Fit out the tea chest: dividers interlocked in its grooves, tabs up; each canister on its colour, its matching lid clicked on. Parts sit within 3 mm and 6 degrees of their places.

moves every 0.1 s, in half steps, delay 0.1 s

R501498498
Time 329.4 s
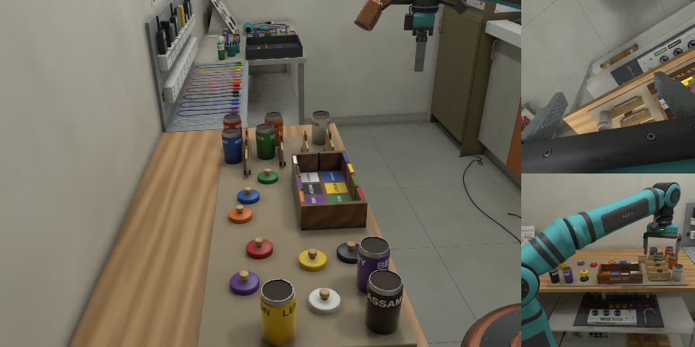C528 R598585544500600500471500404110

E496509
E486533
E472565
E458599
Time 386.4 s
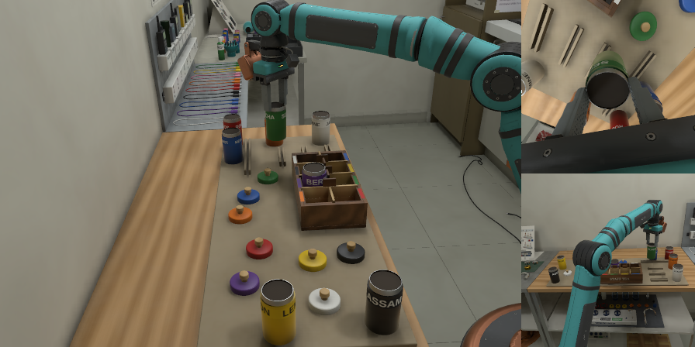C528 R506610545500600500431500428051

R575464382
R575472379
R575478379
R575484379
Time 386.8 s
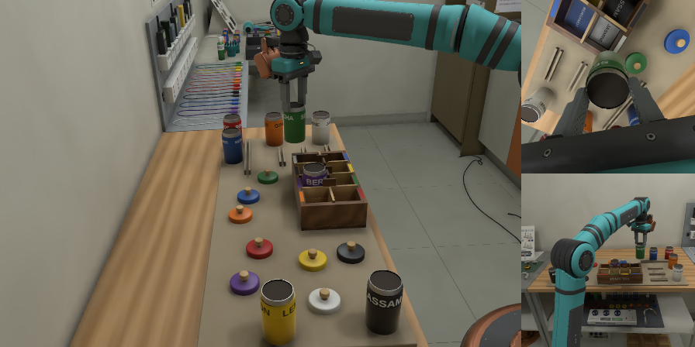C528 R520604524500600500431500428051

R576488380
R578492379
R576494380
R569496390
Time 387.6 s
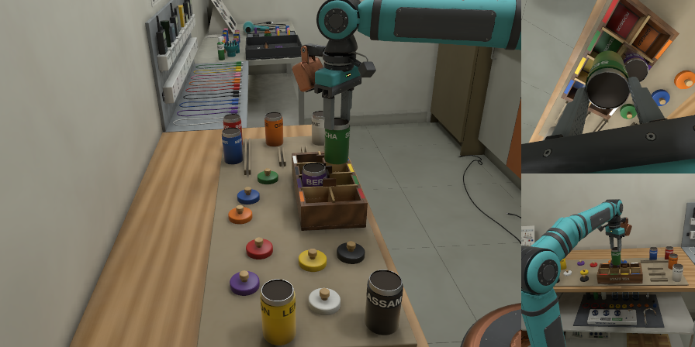C528 R541603491500600500431500428051

hold
hold
hold
hold
R504510499501500499500
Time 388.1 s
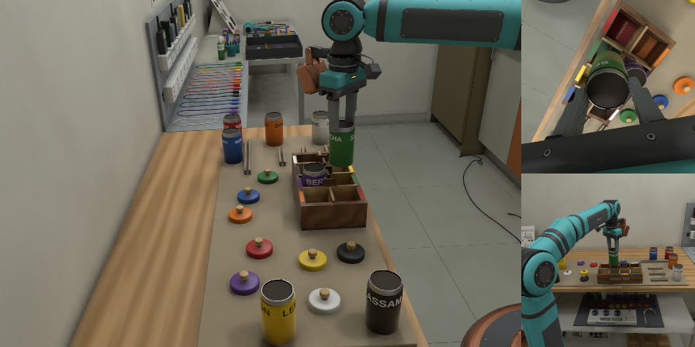C528 R541603489500600500431500428051

R504524499
R503536497
R501540499
R501546499
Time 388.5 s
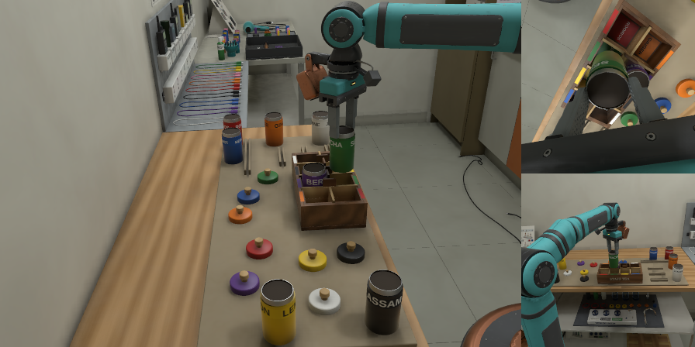C528 R542607489501600500431501428051

R503552500
R503558500
R503562500
R501564499
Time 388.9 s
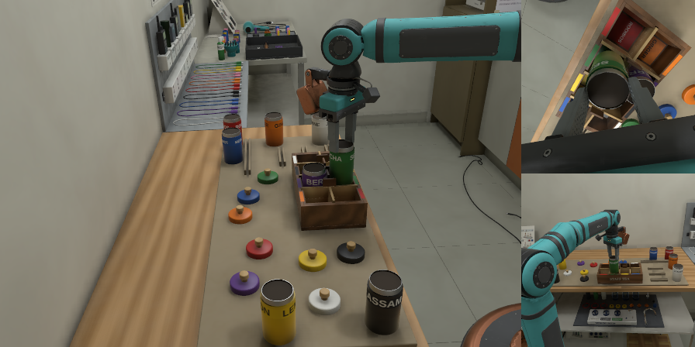C528 R542618489501600500431501428051

R501564499
R501554499
R501540499
R503524500
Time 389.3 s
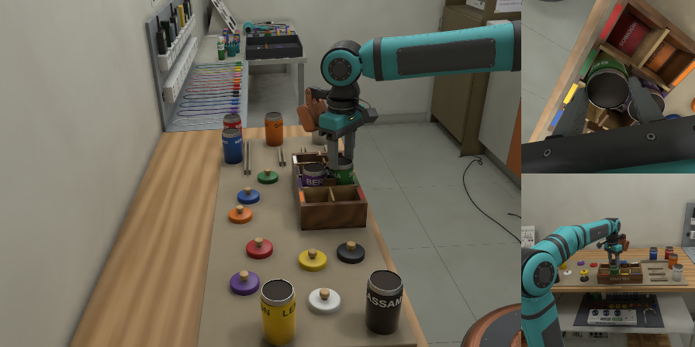C528 R541627489501600500431501428051

R503514500501500501512
hold
hold
hold
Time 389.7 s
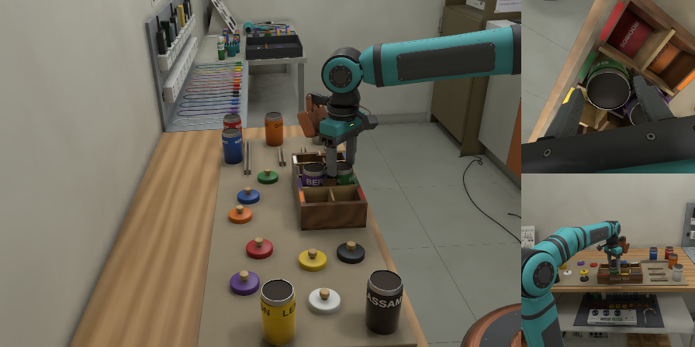C528 R542630489500600501431501428063

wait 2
R501476499
R501456507500500500513
R500450541
R499458583
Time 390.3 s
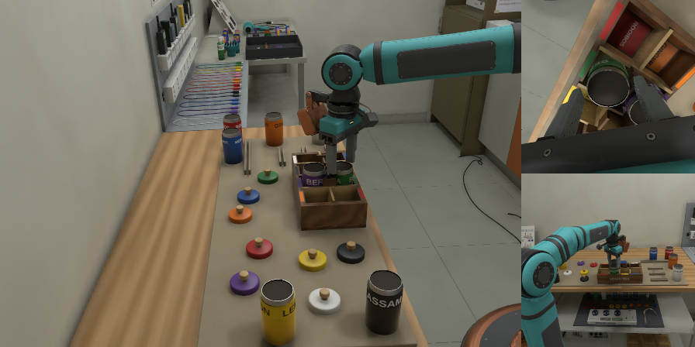C528 R542626489500600501431501428076

R500474619
R500486636
R499494641
R499496641500500500500
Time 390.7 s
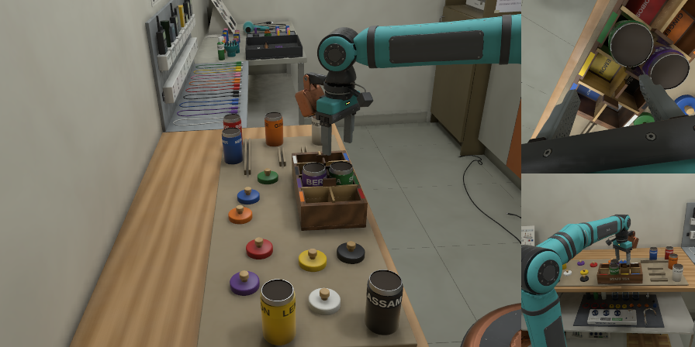C528 R541622508500600500431500428076

R499498644
R501498643
R499500644
R498498643
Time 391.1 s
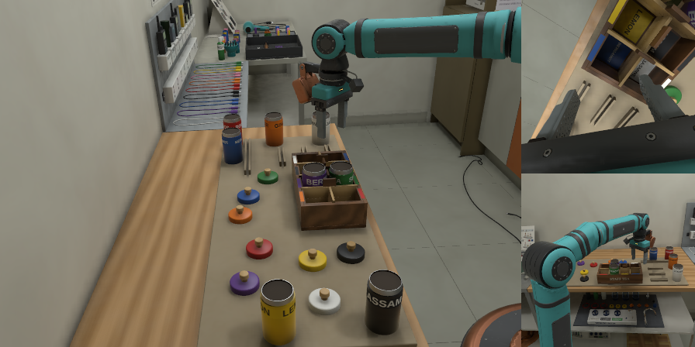C528 R541622532500600500431500428076

R498498643
R499500641
R501500643
R501502640
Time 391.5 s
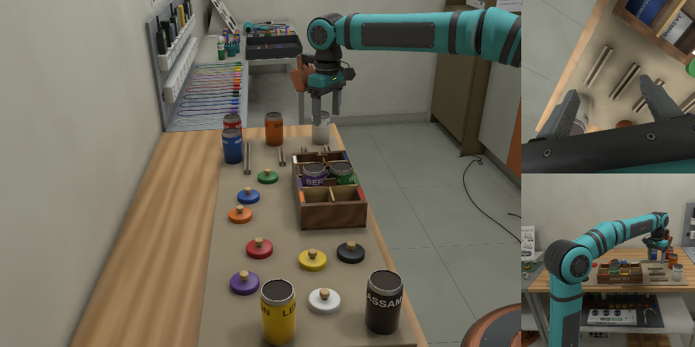C528 R540622552500600500431500428076

R500504627
R499506612501500501500
R499508583
R502510557
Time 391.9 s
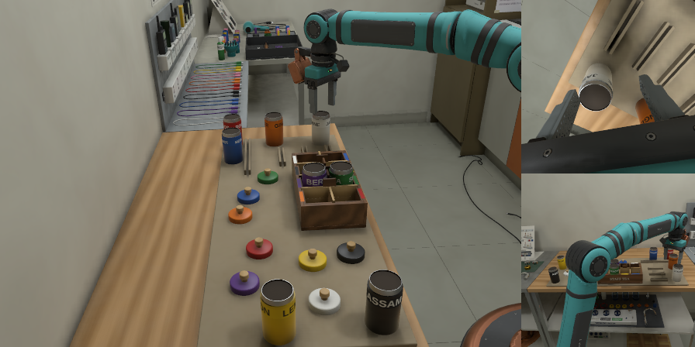C528 R540623574500600500431500428076

R502506528
hold
hold
hold
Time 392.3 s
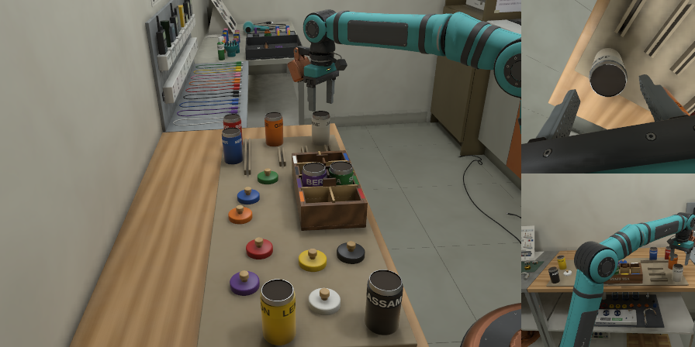C528 R540624582500600500431500428076

hold
R500516497
R500532497
R500540497
R501536499
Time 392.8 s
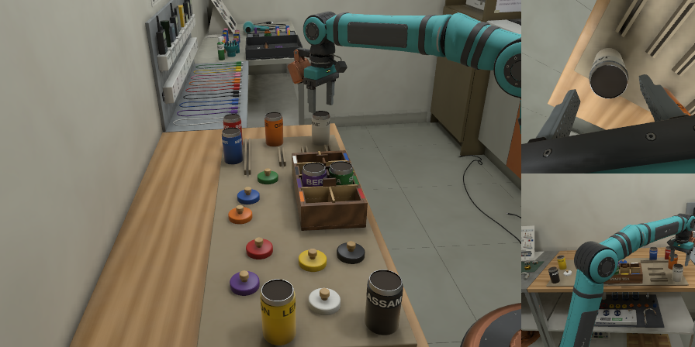C528 R540627582500600500431500428076

R503522497
R501510499
hold
R501498499500500500460
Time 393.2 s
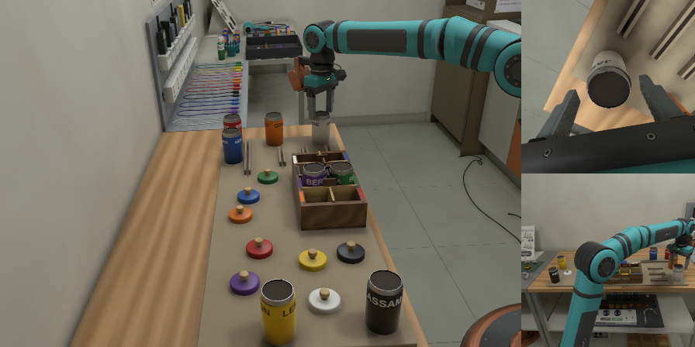C528 R540632582500600500431500428076

R502498496500500500460
R502496496500500500460
R502496496500500500460
R501496499500500500490
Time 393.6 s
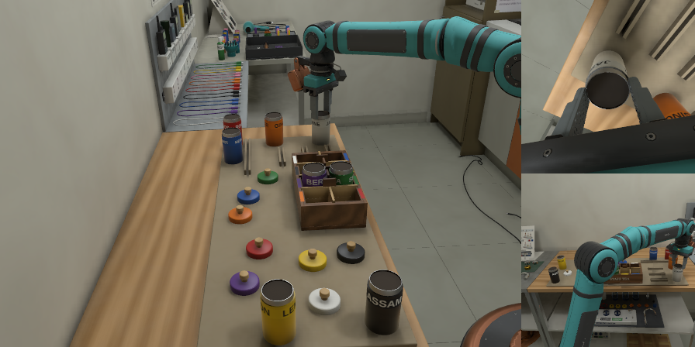C528 R540632582500600500431500428051

R501496499500500500490
R501496499500500500490
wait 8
R502496496
hold
hold
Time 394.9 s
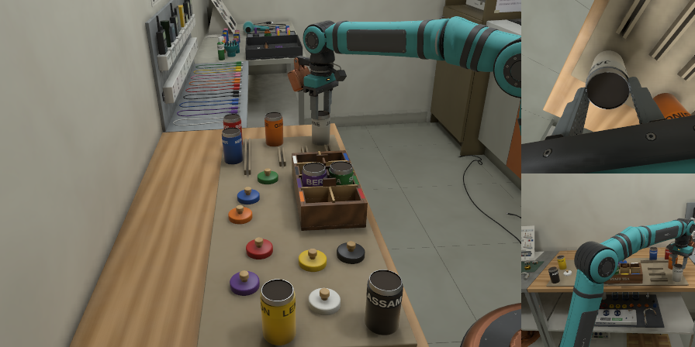C528 R540632582500600500431500428050

R502472496
R500448492
R496412476
R491390456
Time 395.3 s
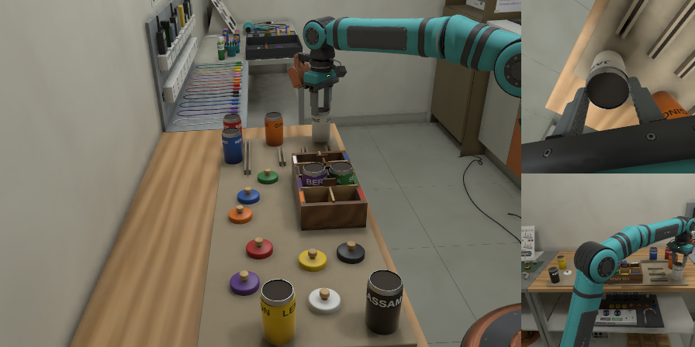C528 R540627581500600500431500428050

R483390427
R478402402
R473422382
R471438368
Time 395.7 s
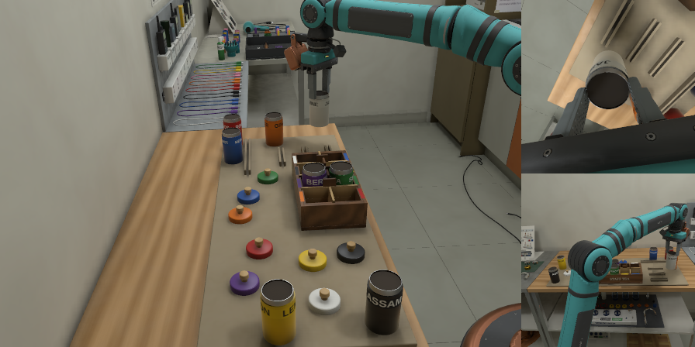C528 R536609567500600500431500428050

R469456361
R468468356
R469480355
R468486356
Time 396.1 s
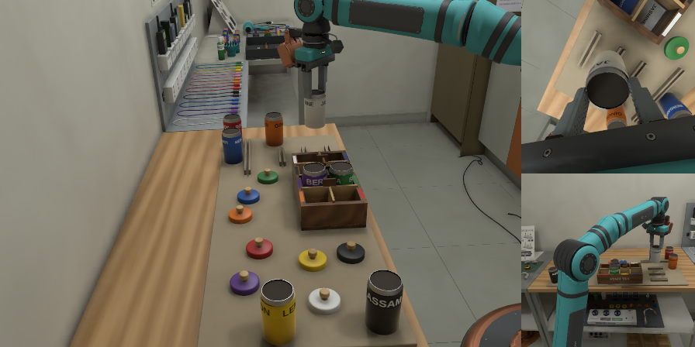C528 R531604544500600500431500428050

R471492365
R475494381
R481498408
R486498436
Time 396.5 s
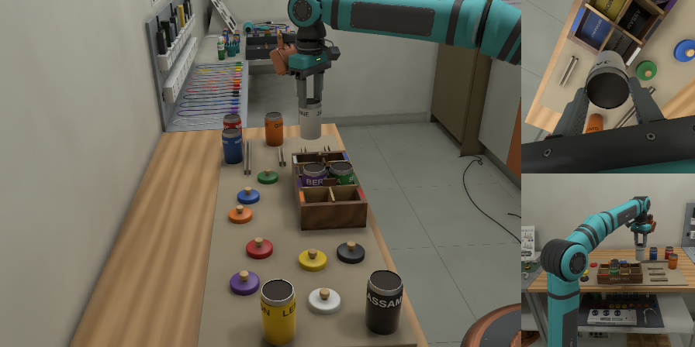C528 R527603526500600501431500428050

R492498463
hold
hold
hold
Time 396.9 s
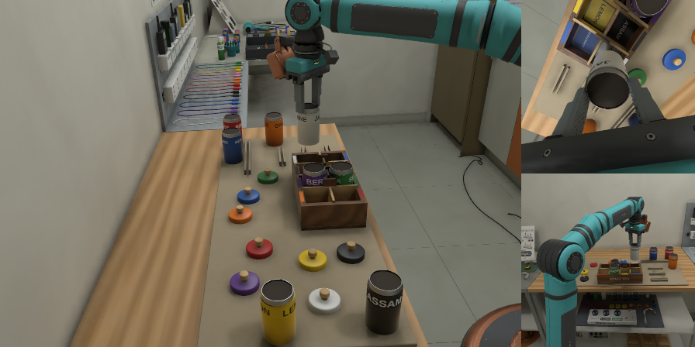C528 R525603520500600500431500428050

hold
hold
hold
R503498500
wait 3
R501512499
R501526499501500499500
R501536499
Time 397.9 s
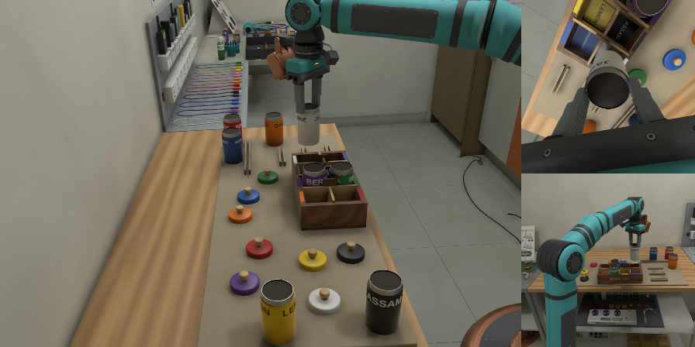C528 R525604520500600500431500428050

R501540499
R501546499
R501552499
R501558499
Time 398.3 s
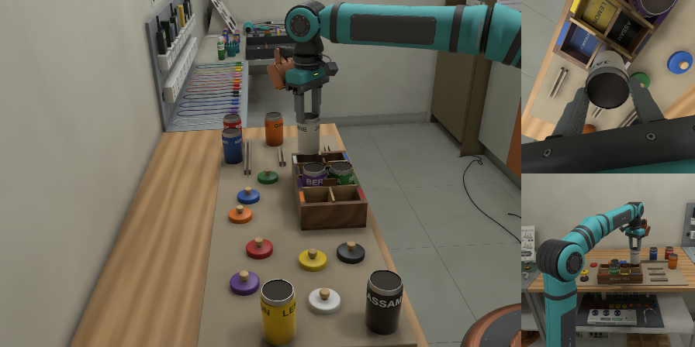C528 R525612520501600501431501428050

R501562499
R501564499
R501562499
R501552499
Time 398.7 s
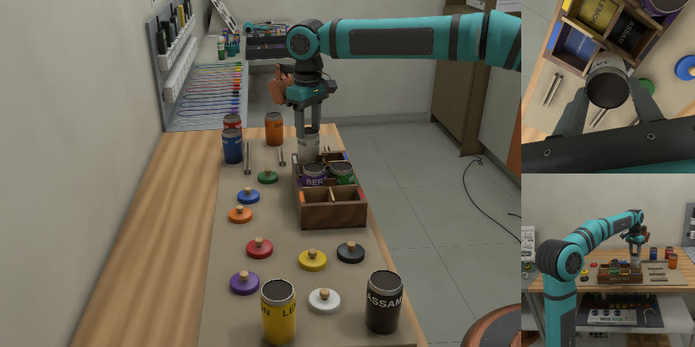C528 R525622520501600500431501428050

R501540499
R503524497
R503514497501500501513
hold
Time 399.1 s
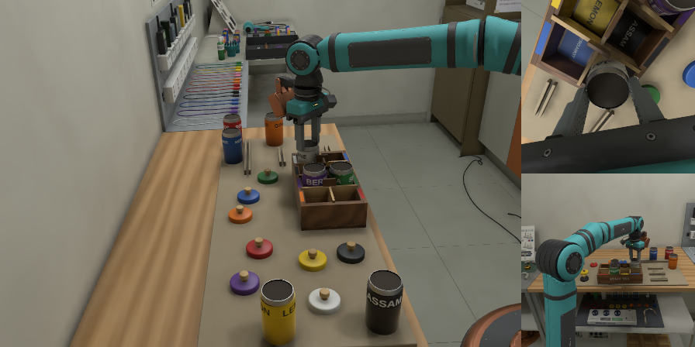C528 R525629520501600501431501428050

R501502499
R500500500500500500500
hold
hold
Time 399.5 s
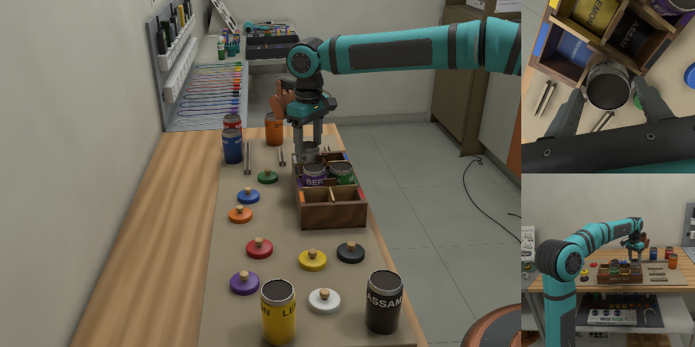C528 R525630520500600501431501428063

hold
R494480503
R481466512500500500513
R450464534
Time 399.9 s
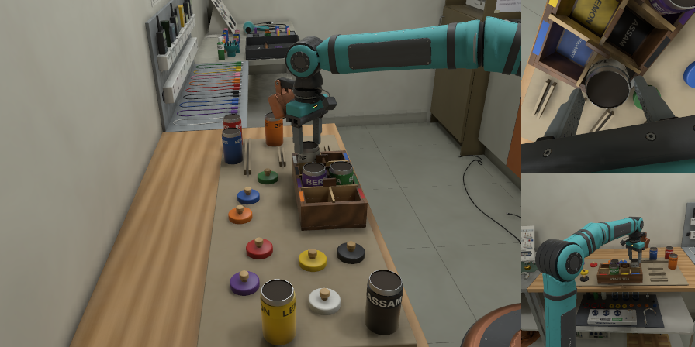C528 R524628521500600501431501428073

R418474556
R394484571
R384490578
R381492581
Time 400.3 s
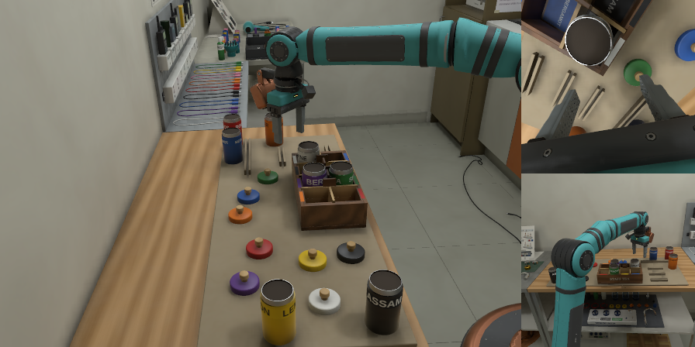C528 R509625531501600501431501428076

R379494582
R379496582499500501500
R381498581
R389500575
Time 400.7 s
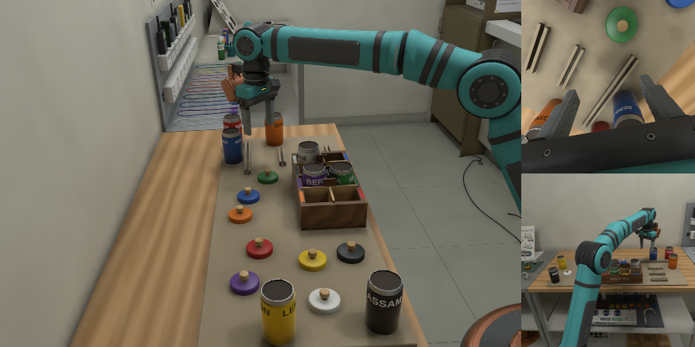C528 R491624543501600500431501428076

R402500566
R425500549
R450498534
R473498518
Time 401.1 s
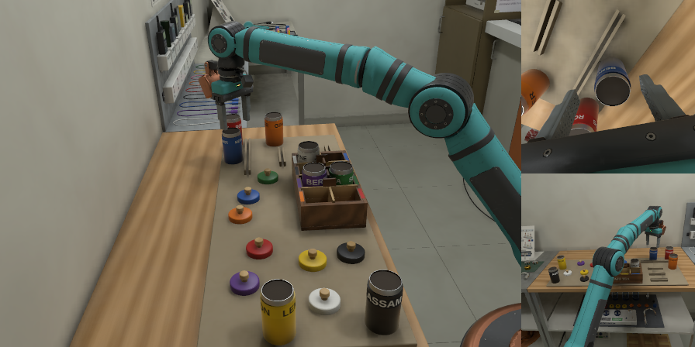C528 R475624554500600500431500428076

hold
hold
hold
hold
R499516499
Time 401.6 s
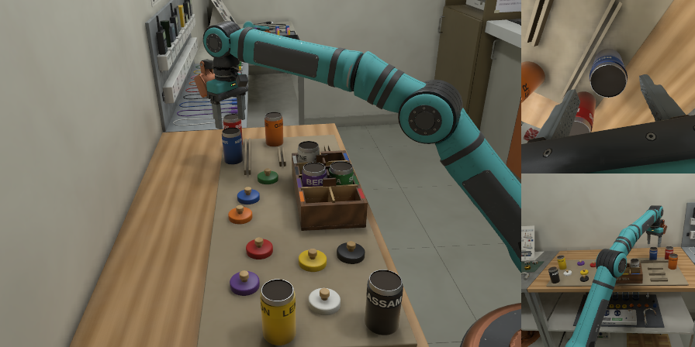C528 R473624555500600500431500428076

R499532499
R500540500
R501536499
R503522497
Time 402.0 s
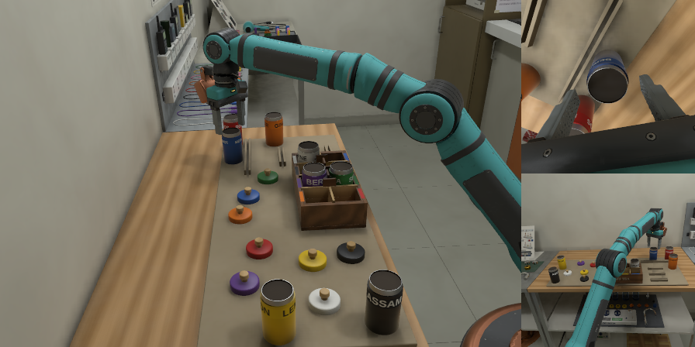C528 R473629556500600500431500428076

hold
hold
R503498497500500500460
R501496499500500500460
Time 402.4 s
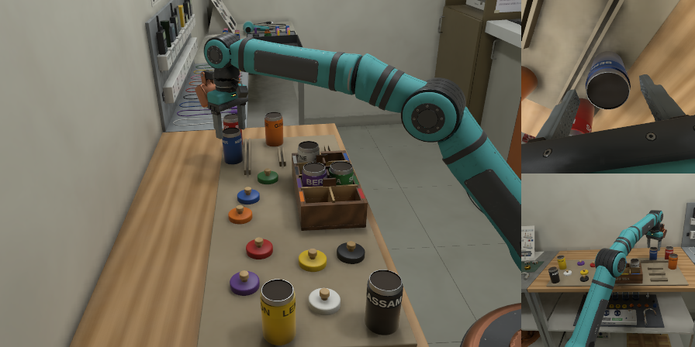C528 R473632556500600500431500428076

R501496499500500500460
R500496497500500500460
R502496496501500501490
R502496496501500501490
R503496497500500500490
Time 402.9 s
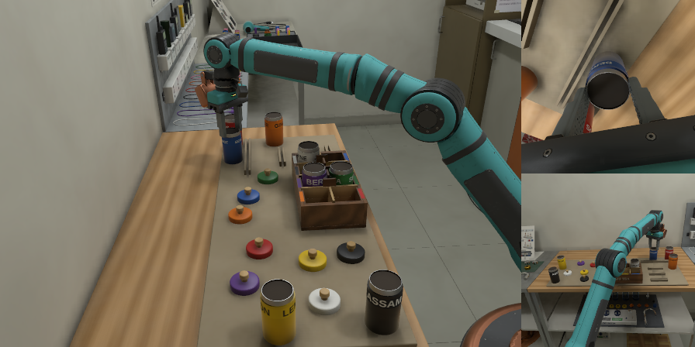C528 R473632556500600500431500428050

R501496499500500500500
hold
hold
hold
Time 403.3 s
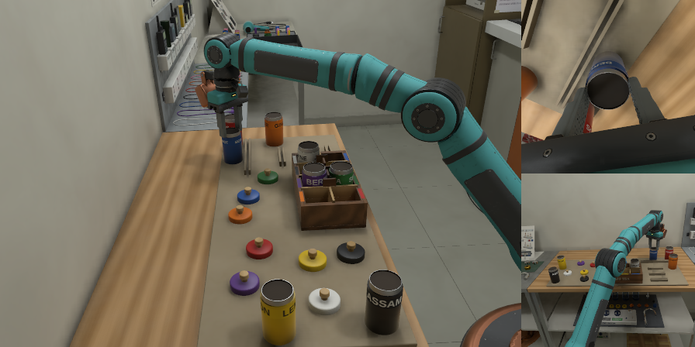C528 R473632556500600500431500428050

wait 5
R502472496
R507446493
R524414485
R544394474
R572392462
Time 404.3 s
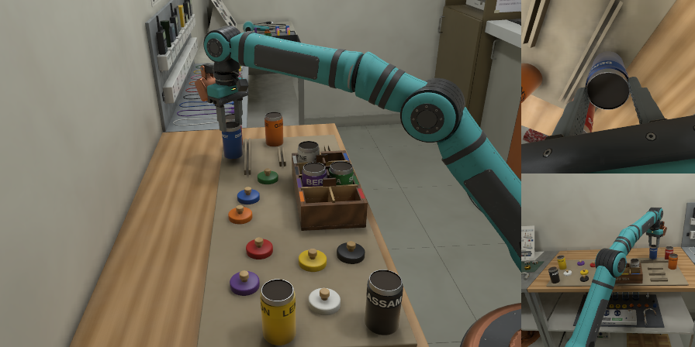C528 R474625555500600500431500428050

R593404450
R610424442
R622442436
R627456434
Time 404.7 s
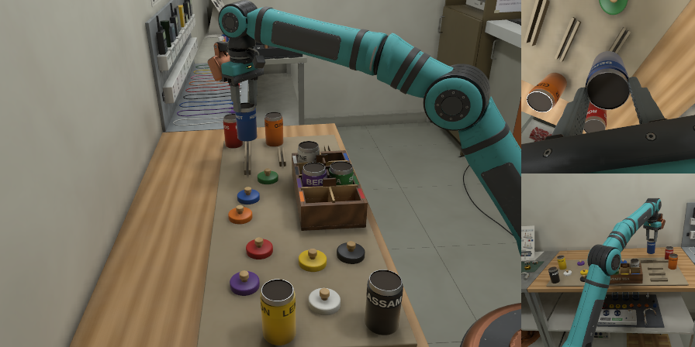C528 R489609547500600500431500428050

R630468431
R630476431
R633482431
R633486431
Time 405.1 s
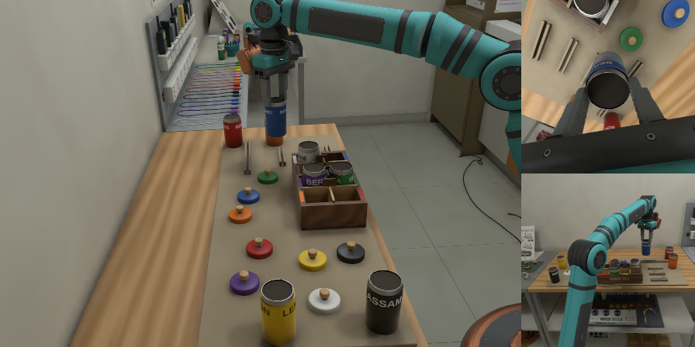C528 R510604536500600500431500428050

R632490432
R622494436
R609496443
R583498457
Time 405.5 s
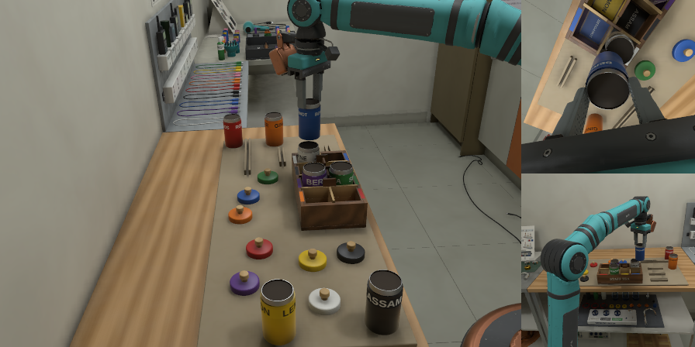C528 R531603525500600500431500428050

R559498469
R533498482
hold
hold
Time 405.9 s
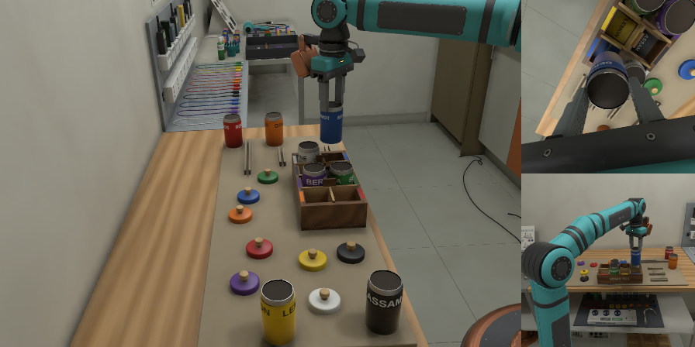C528 R540603521500600500431500428050

hold
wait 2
R503512497
R503524497
R503536497
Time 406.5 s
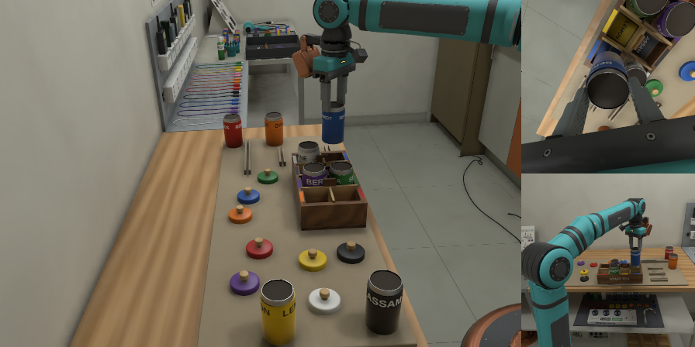C528 R541603520500600500431500428050

R501540499
R500546497
R501552499
R501558499
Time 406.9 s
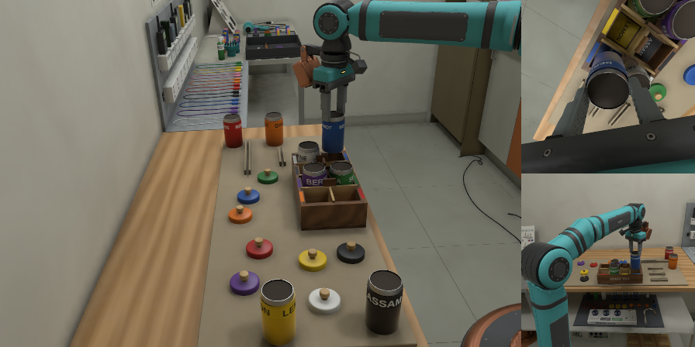C528 R541612520500600500431500428050

R501562499
R501564499
R501562499
R501552499
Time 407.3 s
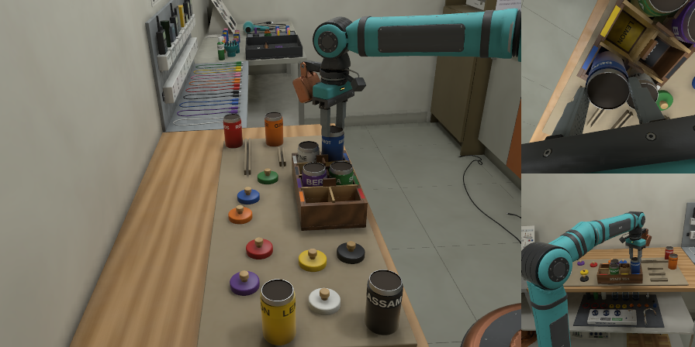C528 R541621520500600500431500428050

R501540499
R501526499
R501514499500500500513
hold
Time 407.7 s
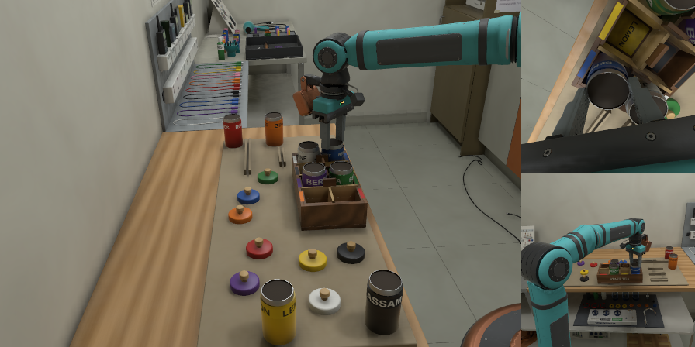C528 R541629520500600500431500428050

hold
hold
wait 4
R501500499
hold
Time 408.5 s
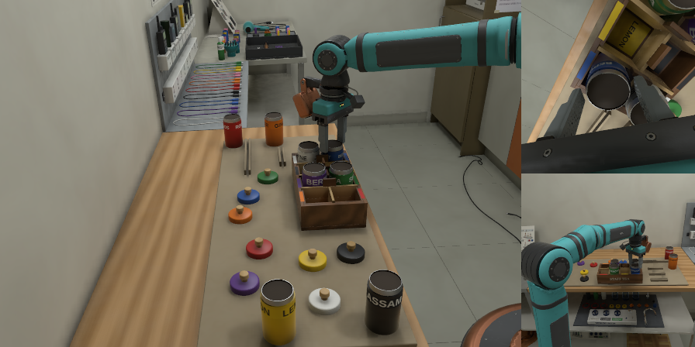C528 R541630520500600500431500428063

hold
hold
hold
R501478499
R500456503
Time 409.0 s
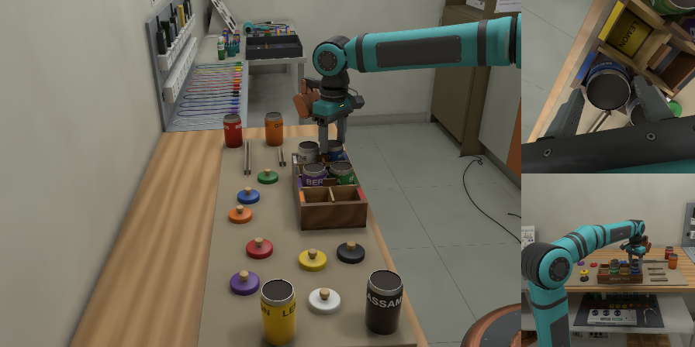C528 R541630520500600500431500428063

R488440522
R473438547500500500513
R454456577
R444474598
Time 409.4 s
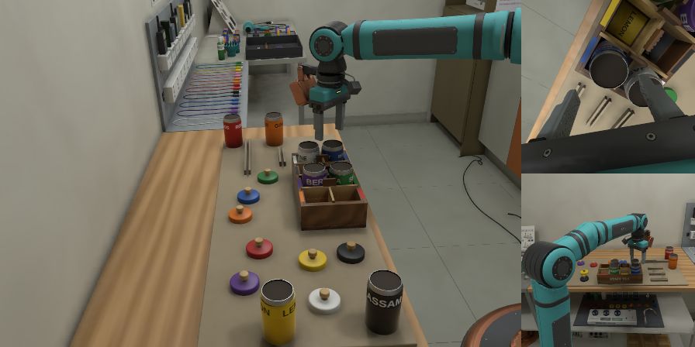C528 R538621525500600500431500428076

R435490612
R434496616
R432498617
R432498617
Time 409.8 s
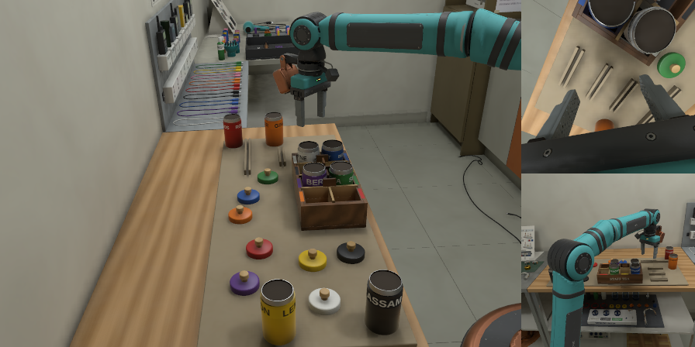C528 R527619543500600499431500428076

R432498617
R431500619
R432502617
R432506614
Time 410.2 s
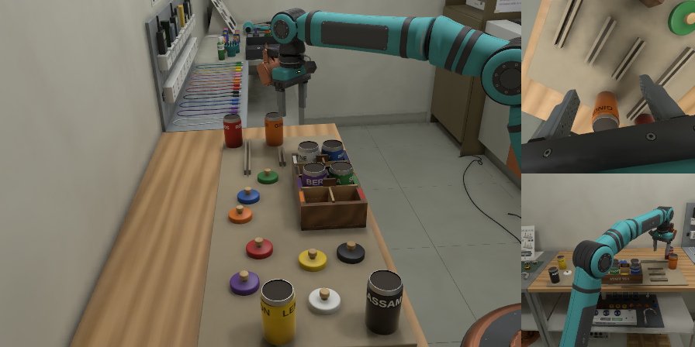C528 R514619565500600499431500428076

R440512605
R448518588
R463520563
R478520538
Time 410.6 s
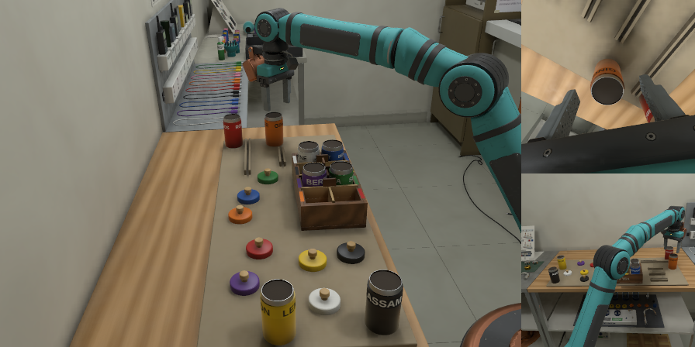C528 R506622580500600499431500428076

R490512515
R496506504
R500500500
hold
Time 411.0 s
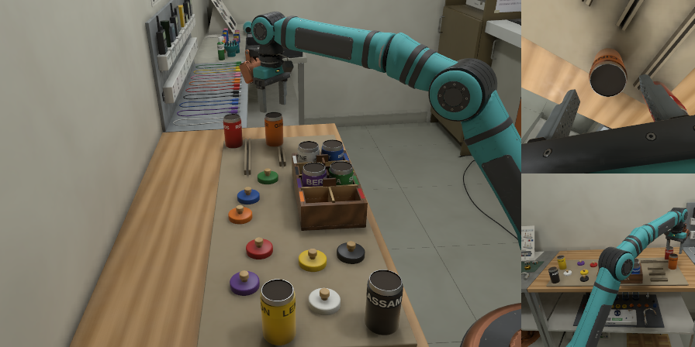C528 R504624583500600500431500428076

hold
hold
R500514497
R500532497
R501540499
